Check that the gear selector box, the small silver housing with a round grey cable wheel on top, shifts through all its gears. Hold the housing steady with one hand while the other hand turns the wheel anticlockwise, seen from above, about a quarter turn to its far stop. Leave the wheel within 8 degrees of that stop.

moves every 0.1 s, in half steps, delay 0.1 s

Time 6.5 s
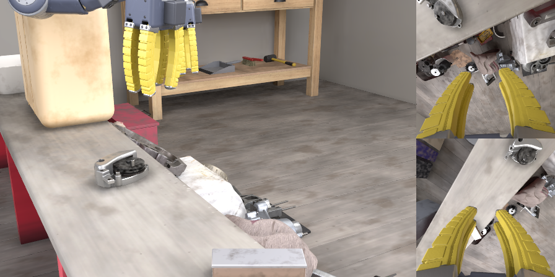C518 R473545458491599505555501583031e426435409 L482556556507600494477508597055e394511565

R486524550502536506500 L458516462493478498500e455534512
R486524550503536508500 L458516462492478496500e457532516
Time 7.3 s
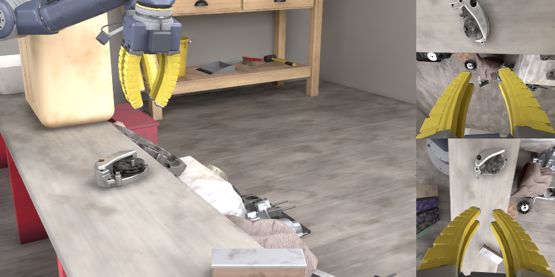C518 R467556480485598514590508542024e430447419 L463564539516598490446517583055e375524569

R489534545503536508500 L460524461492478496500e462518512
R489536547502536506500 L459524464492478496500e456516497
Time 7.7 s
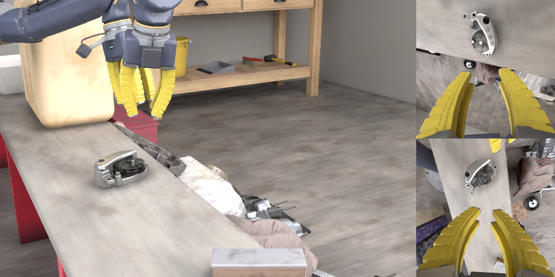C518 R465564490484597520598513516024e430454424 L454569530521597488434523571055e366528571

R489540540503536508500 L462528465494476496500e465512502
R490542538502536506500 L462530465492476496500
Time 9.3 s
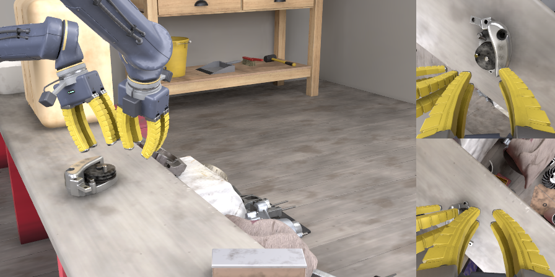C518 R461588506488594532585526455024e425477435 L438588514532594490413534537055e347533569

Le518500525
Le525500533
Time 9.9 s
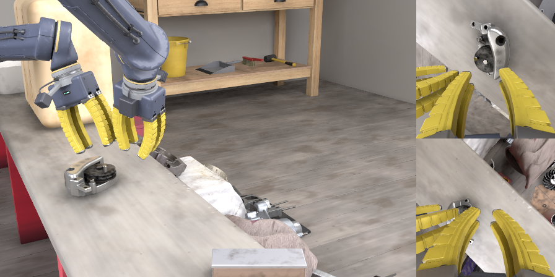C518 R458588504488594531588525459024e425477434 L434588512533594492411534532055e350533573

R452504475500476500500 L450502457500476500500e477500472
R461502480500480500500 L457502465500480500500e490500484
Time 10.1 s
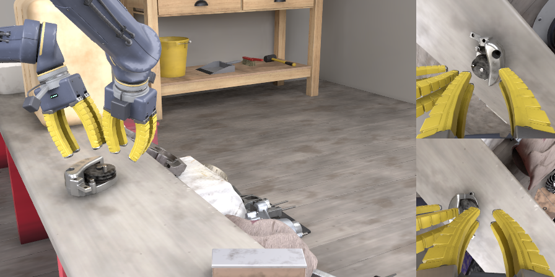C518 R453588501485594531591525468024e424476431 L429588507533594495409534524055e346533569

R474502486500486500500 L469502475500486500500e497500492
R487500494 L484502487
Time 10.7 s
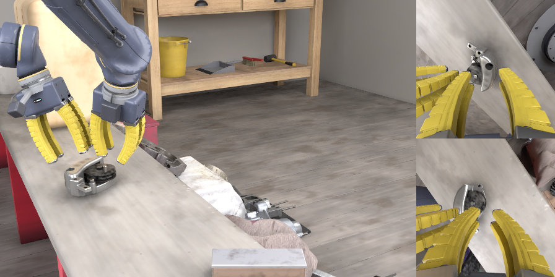C518 R448588499482594530594525476024e423476427 L424589502534594498407534516055e345533567

R503508501 L512538498500498500500
R501512502498500501500 L510546498
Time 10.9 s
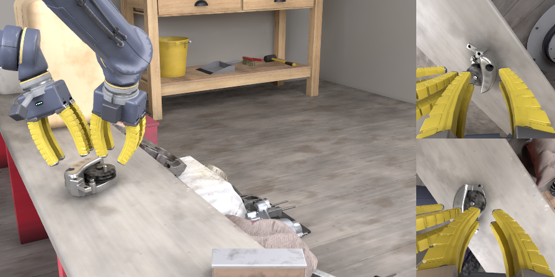C518 R448589499482594529594525477024e423476428 L425591502534594498407534516055e346533567

R498512501 L506544498500500500469e520498508
R498512501 L503534501
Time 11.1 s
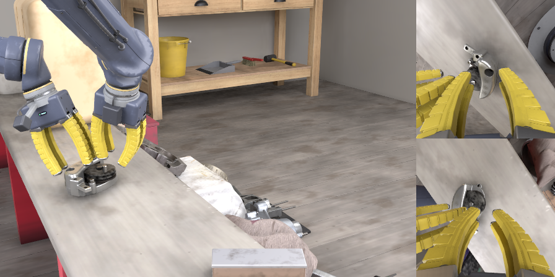C518 R448590499481594528594526476024e423477429 L425596502534594498407534515055e347533566

R498512501 L501522502
R496512501
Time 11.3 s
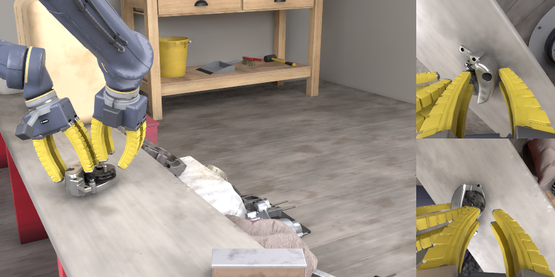C518 R448592499481594528594526476024e423477430 L426600502534594498407534515055e349533567

R494512502
R494508502
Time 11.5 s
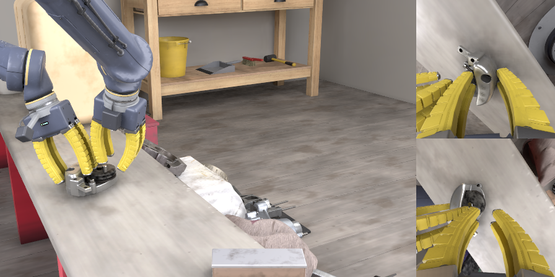C518 R447593499481594528594526476024e422478430 L426601502534594498407534515041e350533567

R494506502
L500502500
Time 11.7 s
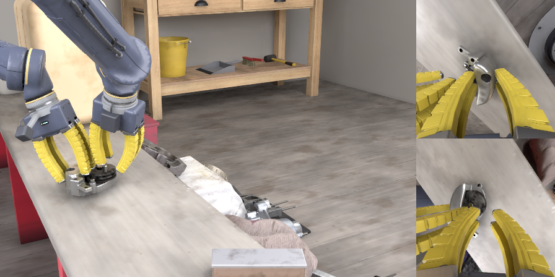C518 R447594500482594528594525476024e422479431 L426600502534594498407533515037e349533567

hold
hold
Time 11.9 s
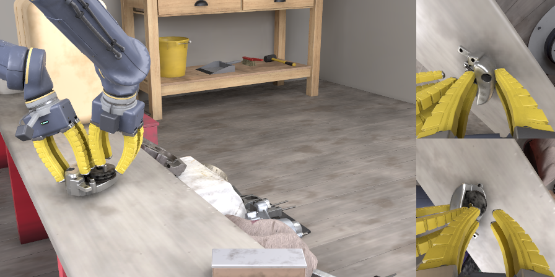C518 R446594500482594528594525476024e422479431 L426600502533594498407533515036e349533567

R499510503
R498520505501500502500
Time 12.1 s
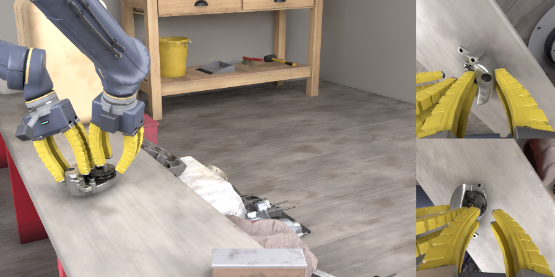C518 R446594500482594528594525476024e422479431 L426600502533594498407533515036e350532567

R498522505
R501516504502498499500
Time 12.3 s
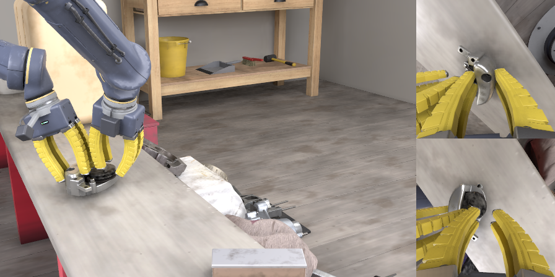C518 R446597501481594528594526476024e421481432 L426600502533594498407533515036e350532567

R507508506502492495500
R510502511504486492500
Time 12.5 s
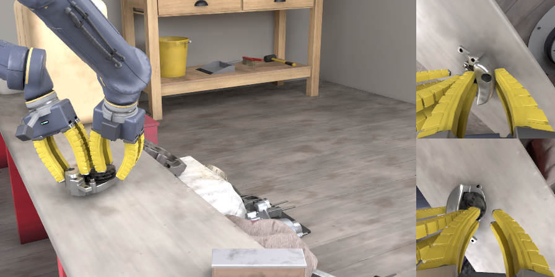C518 R446598501481594529594526478024e421483433 L426600502533594498407533516036e350532567

R512500515505478490500
R514496520505472485500
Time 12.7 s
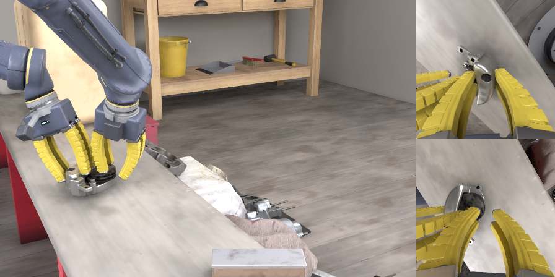C518 R447598502482594529596523484025e421483434 L426600502533594498407533515036e350532567

R513496523505472485500
R508498521505472485500
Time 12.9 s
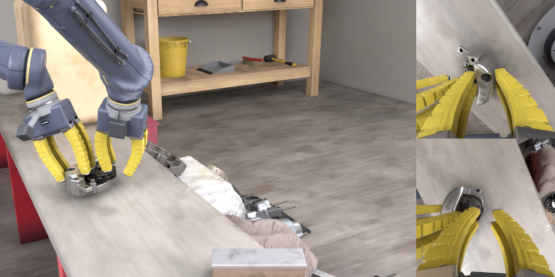C518 R449598505484594529598518496025e422483436 L426600502533594498407533515036e350532567

R506496523505472485500
R503496525505470485500
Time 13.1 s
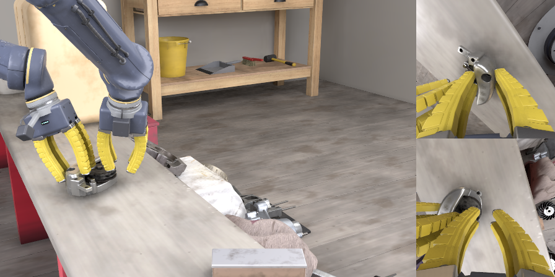C518 R449598507486595529599513507024e422483437 L426600502533594498407533515036e350532567

R498496524505470485500
R496496525505472485500
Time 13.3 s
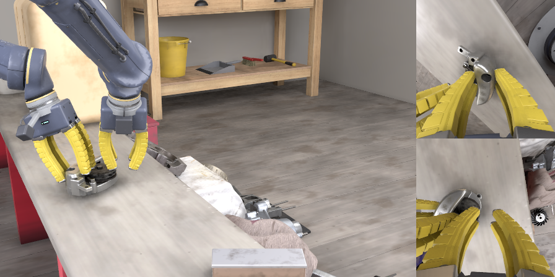C518 R449597509488595530598507518025e423482438 L426600502533594498407533515036e350532567

R493498522503472486500
R492498520503472486500
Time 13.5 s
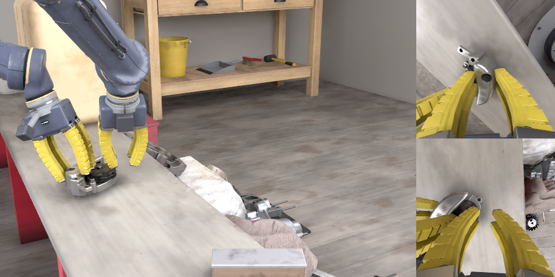C518 R449597511490595530596501529025e423482439 L426600502533594498407533515036e350532567

R492498520502478489500
R494498513502486493500
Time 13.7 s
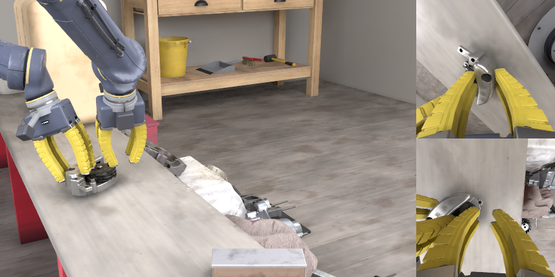C518 R448596514492595530592496538024e424481440 L426600502533594498407533515036e349532567

R496498506501492497500
hold
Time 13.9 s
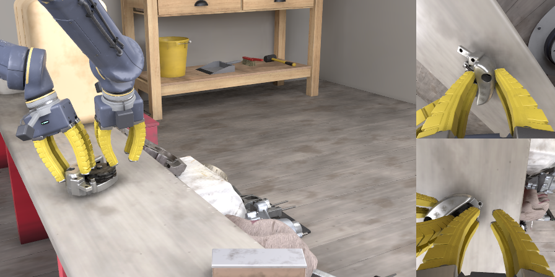C518 R448596514492595530590494543024e424481440 L426600502533594498407533515036e349533567

hold
R499486498 L500504500499502498523
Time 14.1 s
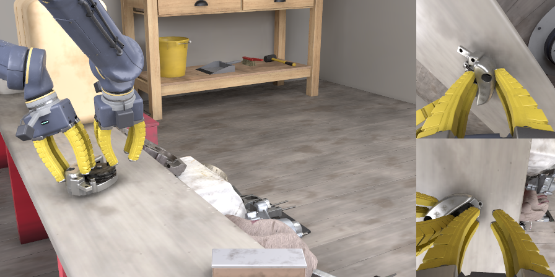C518 R448596515492595530590494544024e424481440 L426600502533594498407533515036e349533567

R504470494
R514456491
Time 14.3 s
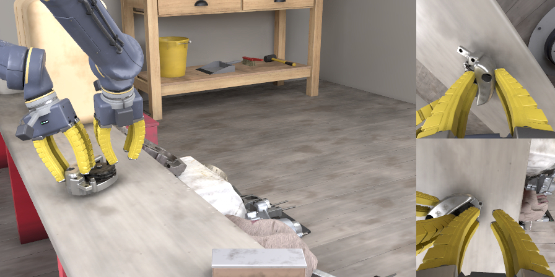C518 R448594514492595530590494543024e425480440 L426600502534594498407534515036e349533567

R522450485500502500536
R526448488
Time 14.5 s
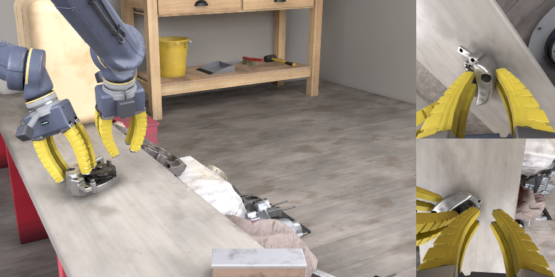C518 R450589513493595530590494543024e426477438 L426601502534594498407534515046e349533568

R526448488
R523452487
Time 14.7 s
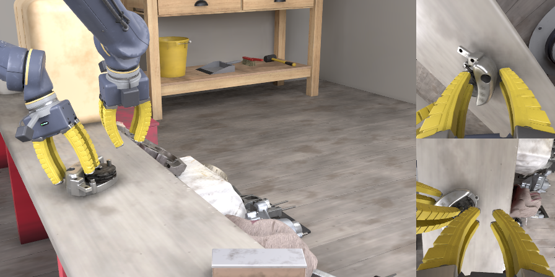C518 R452583512493595530590493543027e427472435 L426601502534594498407534515057e349533568

R522456490 L499496498
R518462491e510468492 L500482500
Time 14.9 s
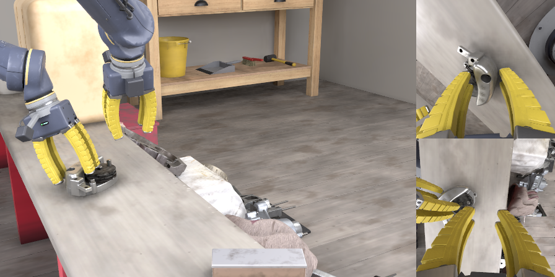C518 R455578511493595530590493543052e428468433 L426600502534594498407534515057e349533568

R516466492 L500464500
R513472495 L500442500e496500500
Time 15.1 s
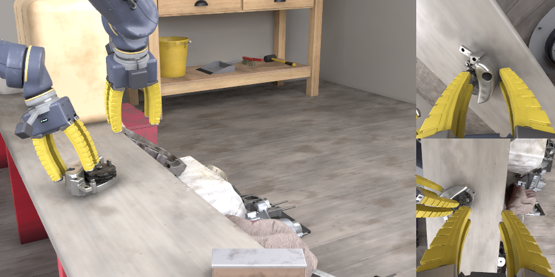C518 R457574510493595530590493543061e430465432 L426598502534594498407534515057e349533568

R511480496 L499424498e500500500
R509486497 L500420500e504498499
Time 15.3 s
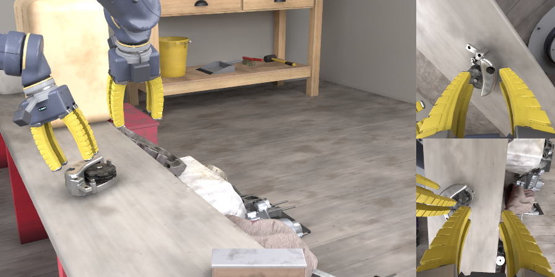C518 R458571509493595530590493543061e430463431 L426591502534594498407534515057e348533568

R505488496 L500428500e510498498
L500448500e515498501
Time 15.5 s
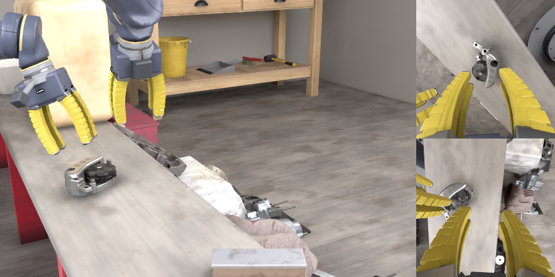C518 R459570509493595530590493543061e430461431 L426582502534594497407534515057e348533568

R502498499 L502466499e513498501
L502484499e508498499
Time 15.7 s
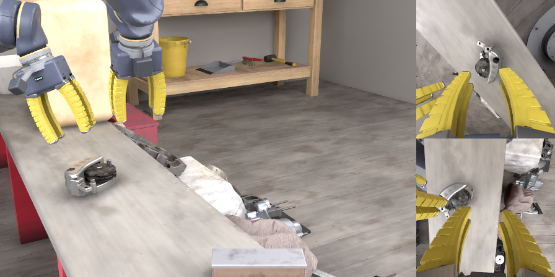C518 R459569509493595530590494543061e431461430 L425577502534594498407534515057e349533568

L500496500
hold
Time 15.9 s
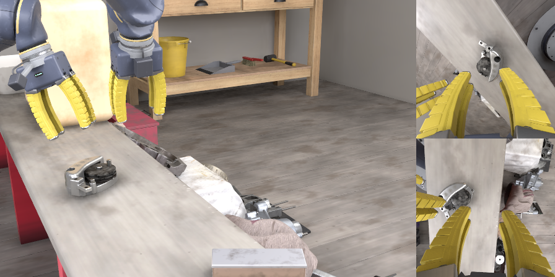C518 R459569509493595530590494543061e431461430 L426575502534594498407534515057e350533568

hold
hold
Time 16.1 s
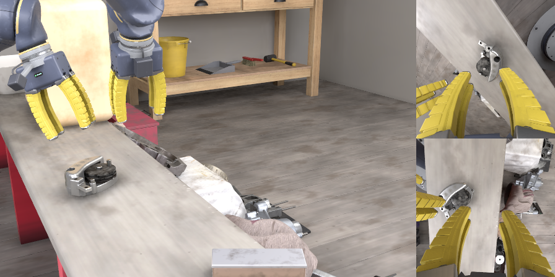C518 R459569509493595530590494543061e431461430 L426576502534594498407534515057e350533568

hold
hold
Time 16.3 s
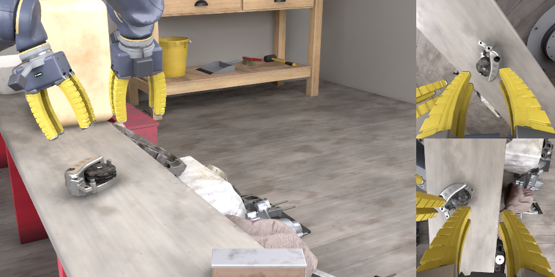C518 R459569509493595530590494543061e431461430 L426576502534594498407534515057e350533568

hold
hold
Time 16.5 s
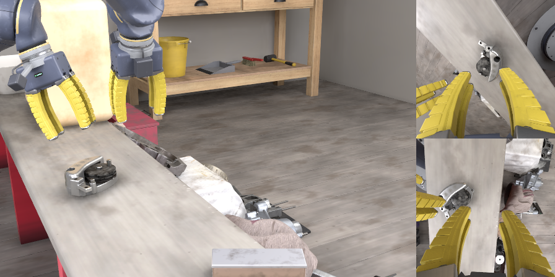C518 R459569509493595530590494543061e431461430 L426576502534594498407534515057e350533568

done
